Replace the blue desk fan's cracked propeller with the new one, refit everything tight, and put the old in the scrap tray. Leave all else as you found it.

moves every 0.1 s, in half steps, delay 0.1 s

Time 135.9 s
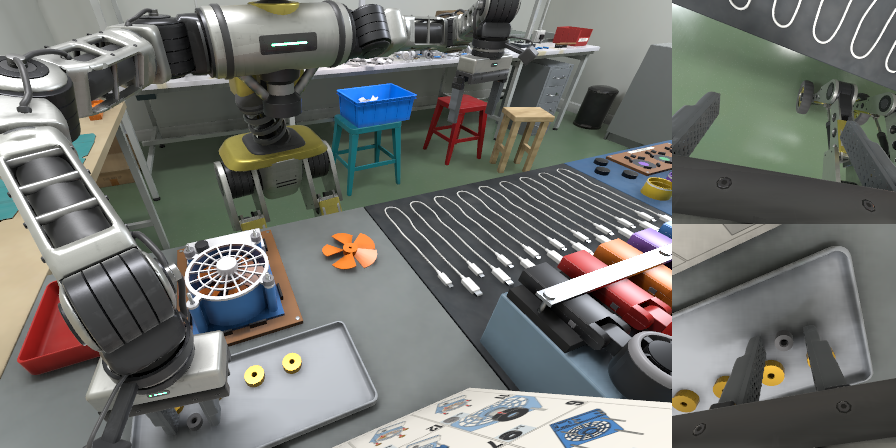C537 R459602292500600500402500478036e413527344 L580564441500600500412500453110e582530510

R499454503
R494424516
R488406541e446442511
R478410569
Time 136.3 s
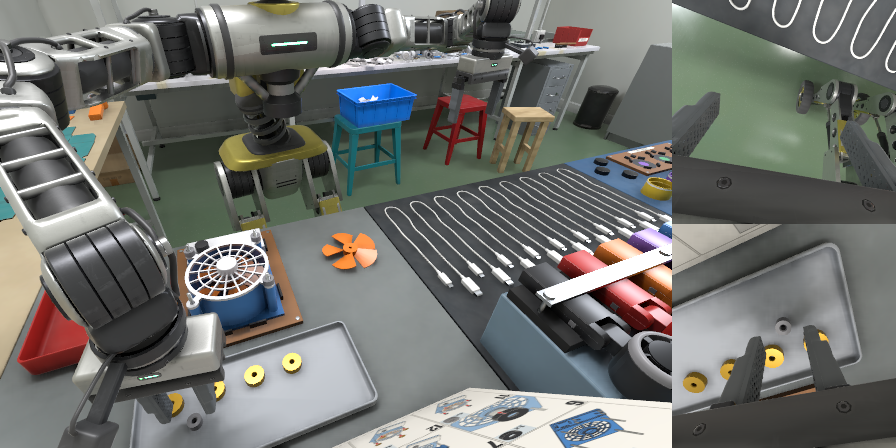C537 R458594293500600500402500478036e410523345 L580564441500600500412500453110e582530510

R471428596
R463454613
R462472620
R462486625
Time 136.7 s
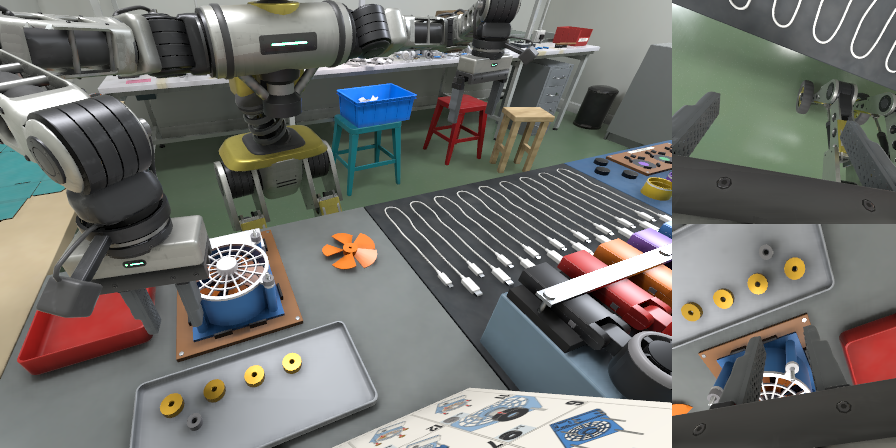C537 R453578312500600499402500478036e392513350 L580564441500600500412500453110e582530510

R461494627e428502544
R463506618
R468520600
R478536569
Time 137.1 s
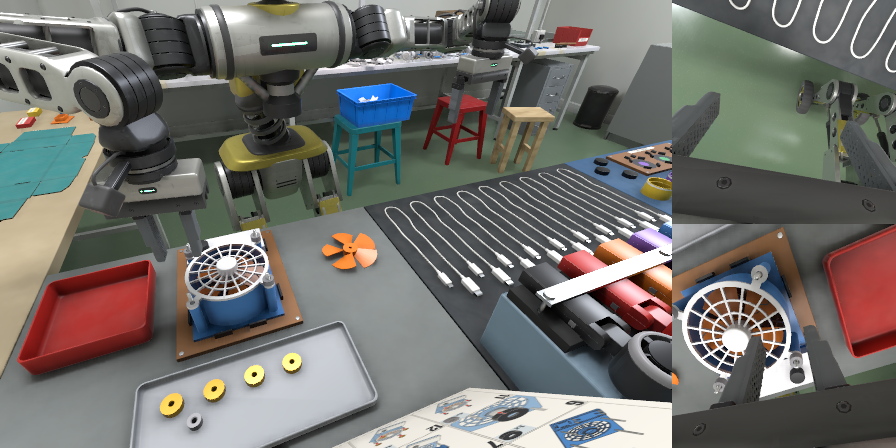C537 R445576338500600499402500478036e376514359 L580564441500600500412500453110e582530510

R491552533
R498546510
R501524502
R500506500
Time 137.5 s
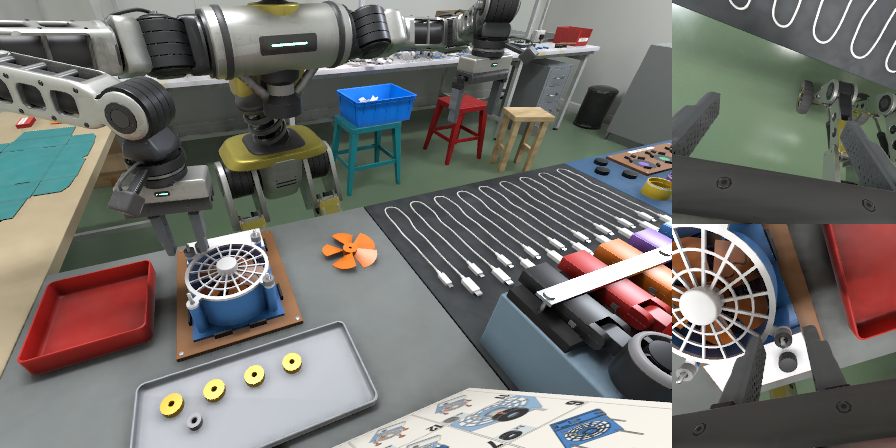C537 R442585347500600500402500478036e373518362 L580564441500600500412500453110e582530510

hold
hold
R500500500500498500464
hold
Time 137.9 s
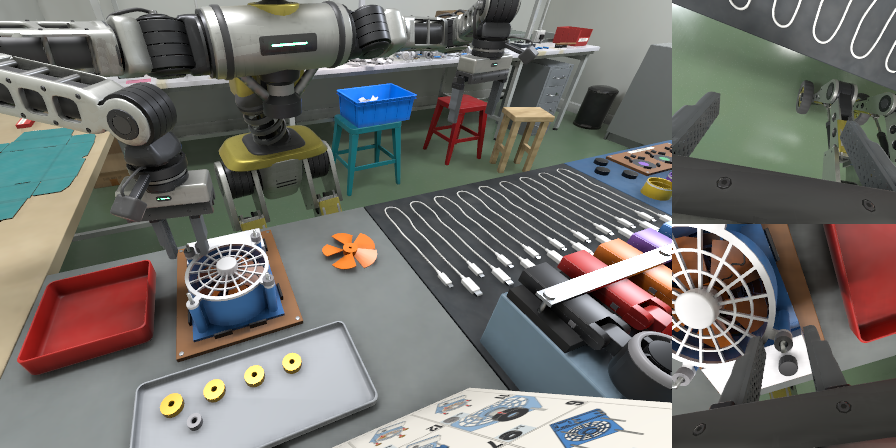C537 R442586347500600500402500478030e373518362 L580564441500600500412500453110e582530510

hold
hold
R500484500
R500460500
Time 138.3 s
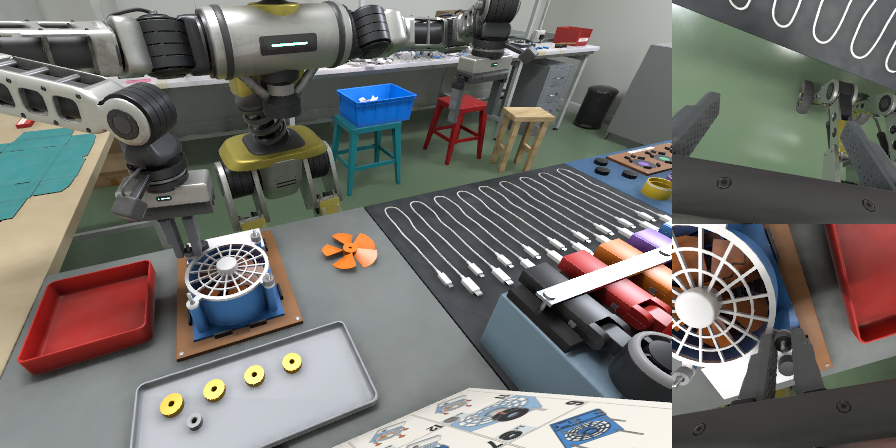C537 R442586347500600500403500477014e373518362 L580564441500600500412500453110e582530510

R508442488
R520442467500498500500
R536454438e544466471
R549474414500498500500
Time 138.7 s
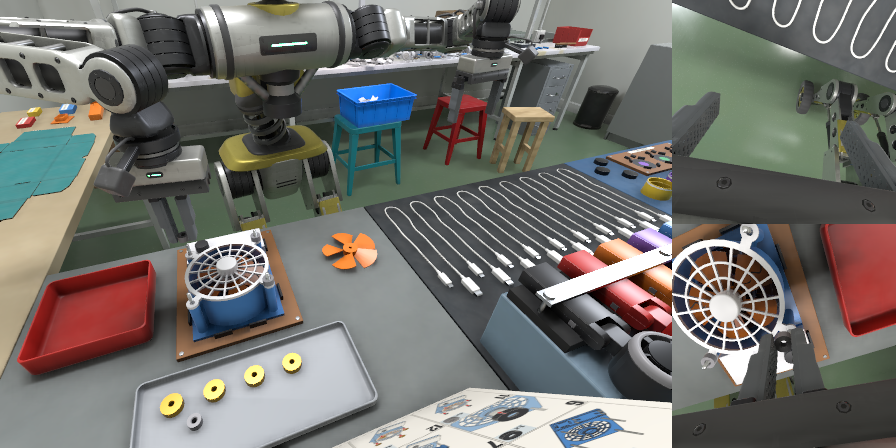C537 R445574342500600500403500477014e374515361 L580564441500600500412500453110e582530510

R556490400500498500500
R558504395
R560514394497498499500
R559526397497498499500
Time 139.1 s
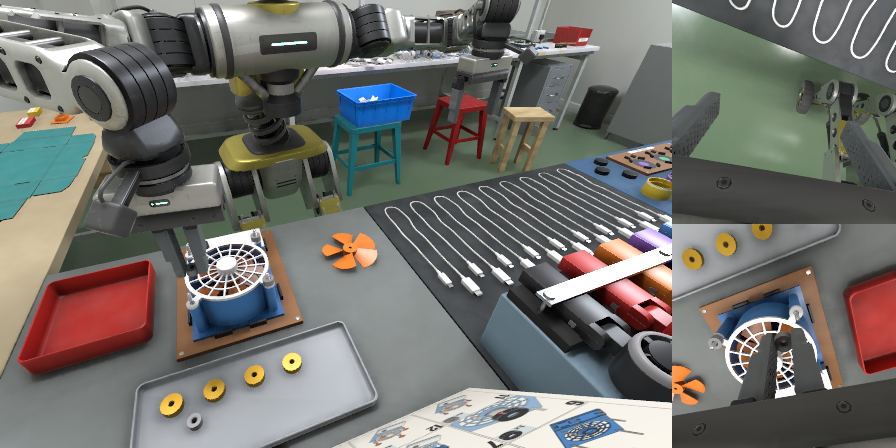C537 R457573321500600501403500476014e389511352 L580564441500600500412500453110e582530510

R555542403
R548562412497498499500e591532474
R539582430e580538483
R525598454498498501500
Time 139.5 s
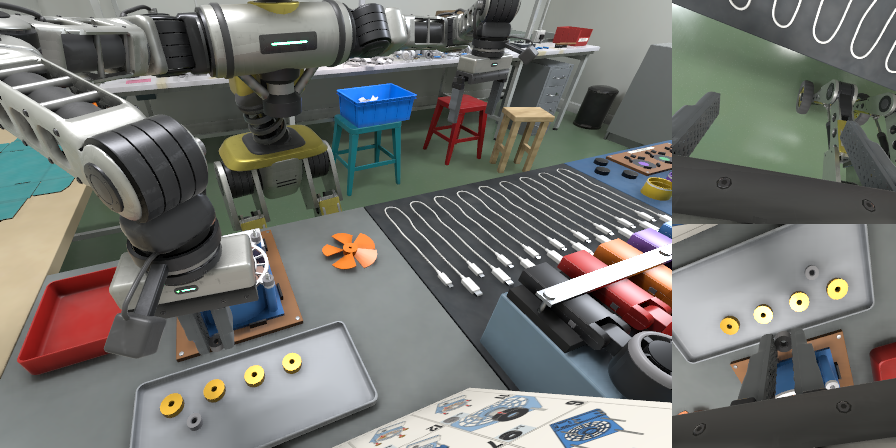C537 R468583301500600501403500474014e409515345 L580564441500600500412500453110e582530511

R513594475
R504574489499498498500
R499548498
R498530501
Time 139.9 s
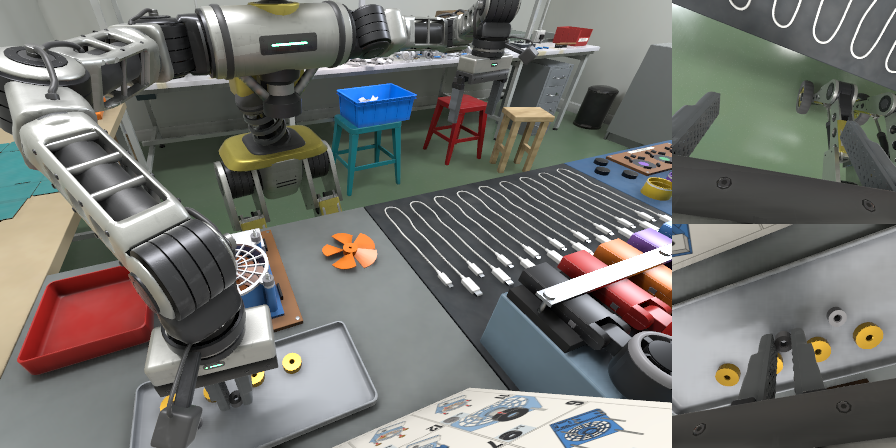C537 R470600296500600500404500473014e420525344 L580564441500600500412500453110e582530510

R498516501
hold
R500502500
hold
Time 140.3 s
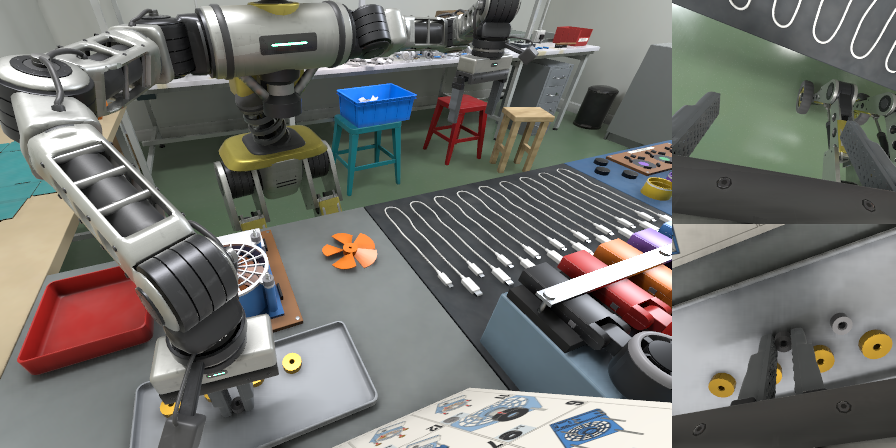C537 R470603296500600500404500473014e420527344 L580564441500600500412500453110e582530510

hold
R500500500500500500521
hold
hold
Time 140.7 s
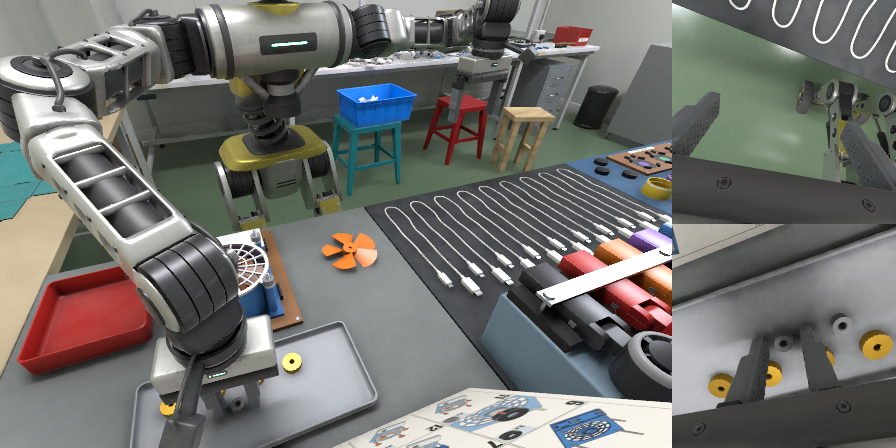C537 R470603296500600500404500473035e420527344 L580564441500600500412500453110e582530510

hold
R500486500
R500460500
R499432512
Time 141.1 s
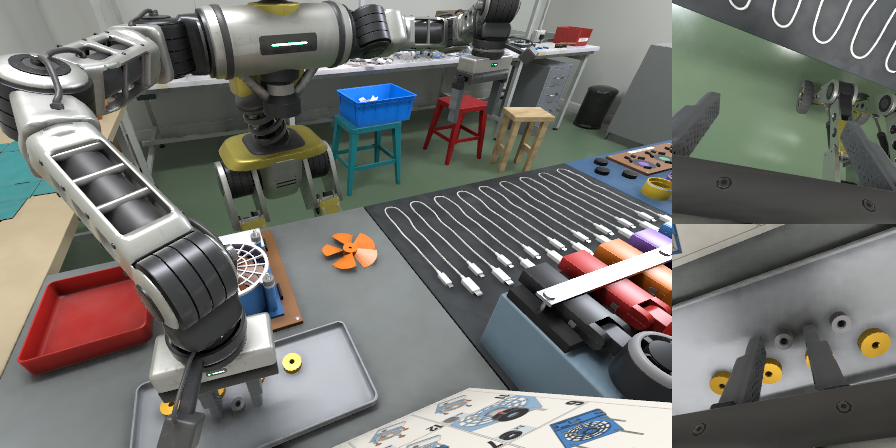C537 R470601296500600500404500473035e420527344 L580564441500600500412500453110e582530510

R497414532
R497412556
R495426581501500502500
R492448600e443458515
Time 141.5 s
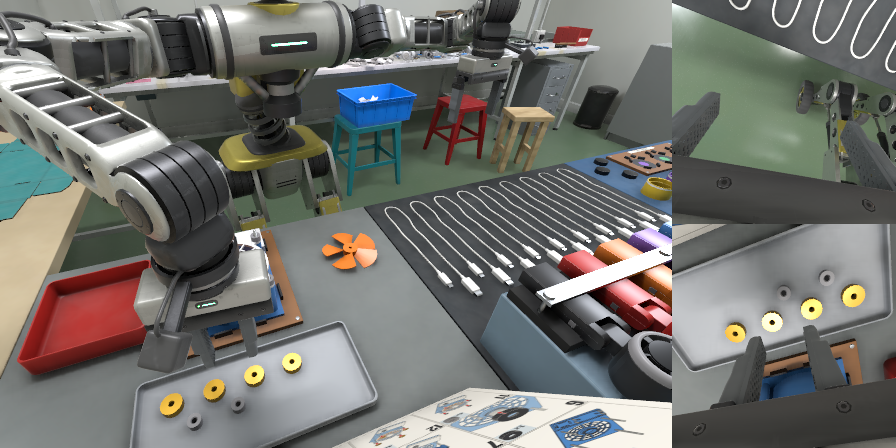C537 R470584305500600500404500473035e412518345 L580564441500600500412500453110e582530510

R492464609
R492478613
R491490616
R490496619
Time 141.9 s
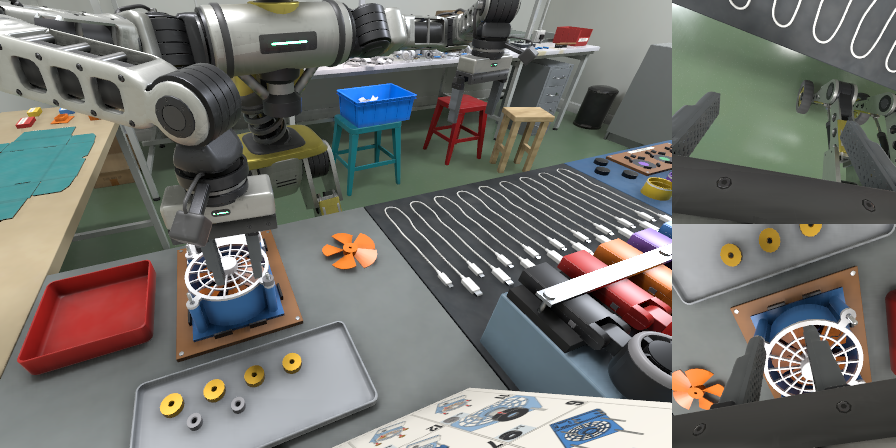C537 R468576328500600499404500473035e401511348 L580564441500600500412500453110e582530511

R490502619
R493510606500500500500e492490506
R496524583e498496501
R498538554
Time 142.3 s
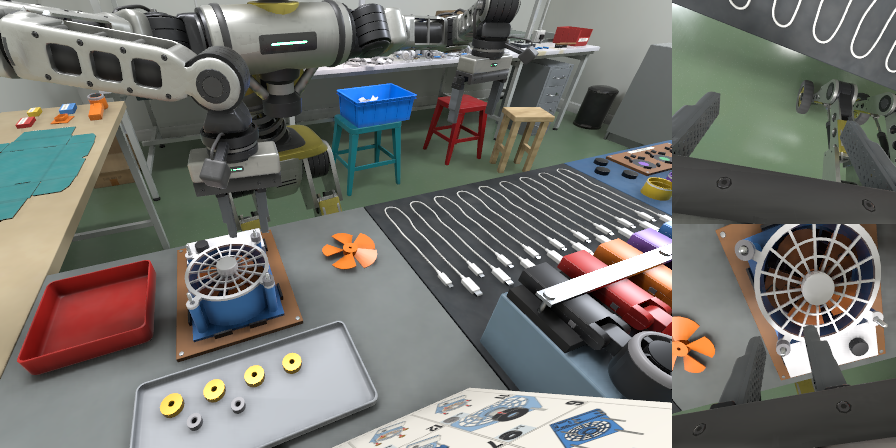C537 R467577351500600499404500473035e396509350 L580564441500600500412500453110e582530511

R498548525
R499540507
R500520500
hold
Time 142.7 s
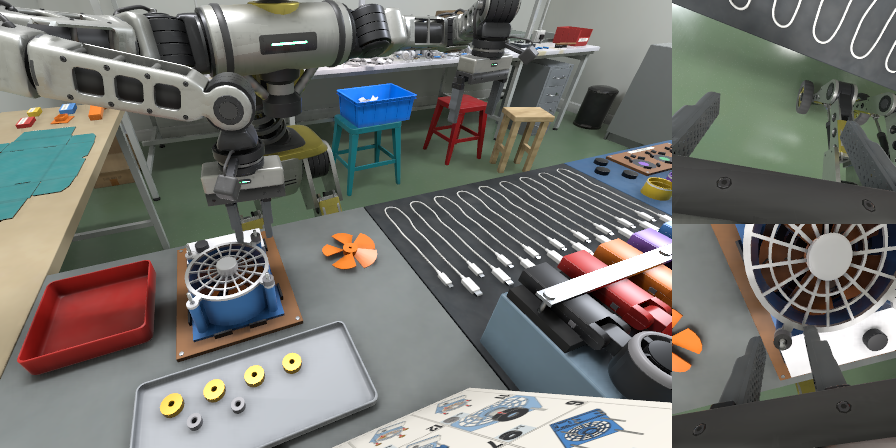C537 R466586356500600500404500473035e397512349 L580564441500600500412500453110e582530510

R500500500
hold
R500500500500500500464
hold
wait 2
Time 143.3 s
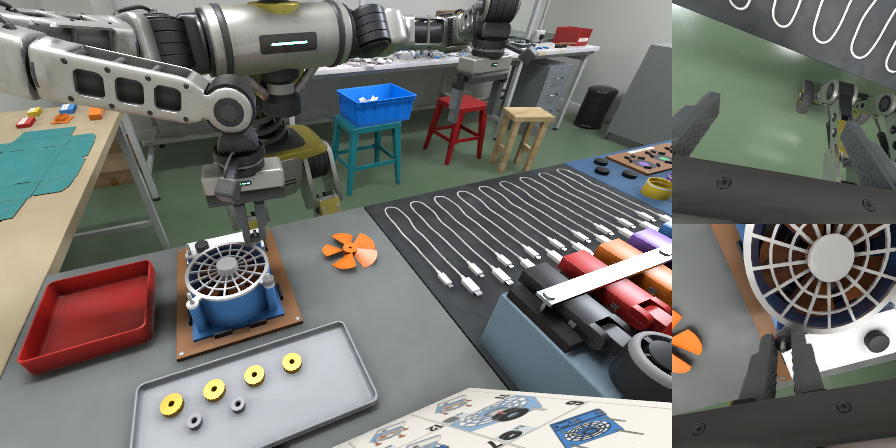C537 R466586356500600500404500473014e397513349 L580564441500600500412500453110e582530510

R500486500
R500460500
R503442488
R510442463
